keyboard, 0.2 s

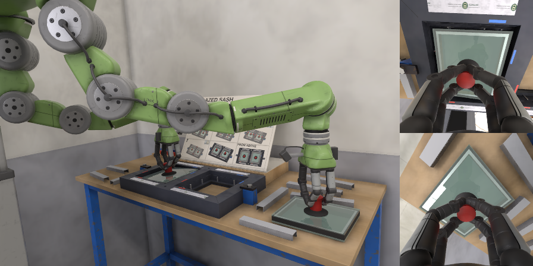R 275 298 667, 0 100 0, -8 0 100, 0, tips 19 -7 146, 18 6 146, -18 6 145, -18 -6 146. L -140 281 1022, -4 100 2, 78 5 -63, 0, tips 19 6 145, 18 -7 146, -18 -6 145, -18 5 145. Base. Camera 351, -1 16 99, 100 7 0

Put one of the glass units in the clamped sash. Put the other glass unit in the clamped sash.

L> f3 index -1 2 0
